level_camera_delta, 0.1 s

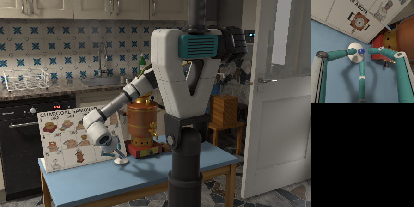R -183 631 1441, 17 63 76, 91 -39 12, 33, tips 0 -23 200, 20 12 199, -20 12 199. Base. Camera 698, 0 25 97, 100 -1 0

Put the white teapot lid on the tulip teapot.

R507519519500500500501t500500500i500500500m500500500 B500500500
